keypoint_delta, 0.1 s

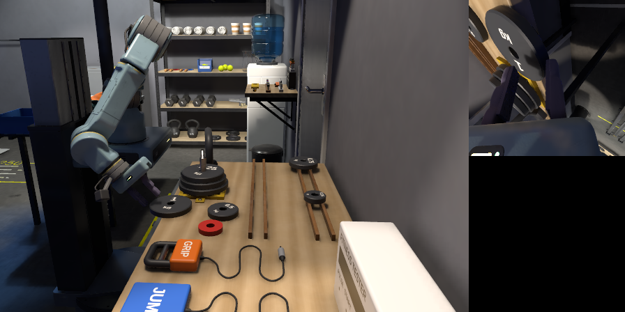R -231 402 870, 65 76 -4, -76 65 5, 34. Base. Camera 424, 0 31 95, 100 1 0

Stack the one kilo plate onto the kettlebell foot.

R486518501519467499531479498
